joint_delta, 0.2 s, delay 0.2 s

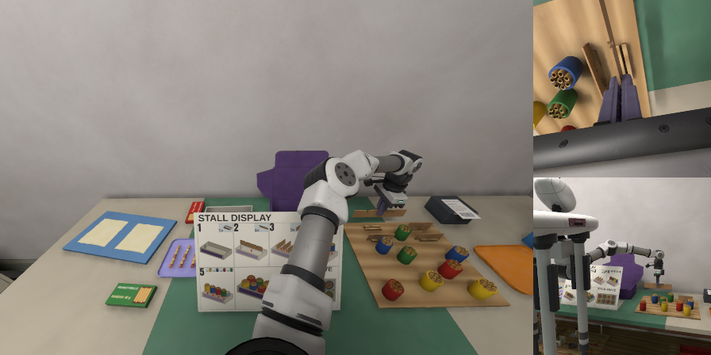R joints 18 108 120 54 57 78 25, 746 -441 968, 0 0 -100, 100 1 0, 2. Torso joints 676. Base. Camera 258 0 1483, 81 0 -58, 0 -100 0

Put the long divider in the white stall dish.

R397533440635530496458498 B500500500
